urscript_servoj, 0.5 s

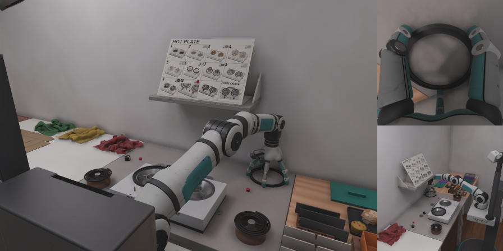R joints 14 63 40 0 76 -13, 774 -179 13, 0 0 -100, 100 -1 0, 157, tips 0 -90 146, 84 -27 147, 50 69 147, -50 68 146, -84 -27 147. Torso joints 594. Base. Camera -291 -310 609, 84 42 -33, 45 -89 -1
servoj([0.2387, 1.1071, 0.7060, -0.0033, 1.3236, -0.2284])
rq_move(2)
set_thumb([0.000, -0.090, 0.146])
set_index([0.084, -0.027, 0.147])
set_middle([0.050, 0.069, 0.147])
set_ring([-0.050, 0.068, 0.146])
set_little([-0.084, -0.027, 0.147])
set_torso([0.594])
set_base([0.000, 0.000, 0.0000])

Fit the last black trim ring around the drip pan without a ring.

servoj([0.2484, 0.8205, 1.1000, 0.0592, 1.2023, -0.2591])
rq_move(26)
set_thumb([0.000, -0.074, 0.151])
set_index([0.065, -0.022, 0.151])
set_middle([0.040, 0.054, 0.151])
set_ring([-0.038, 0.052, 0.150])
set_little([-0.070, -0.023, 0.151])
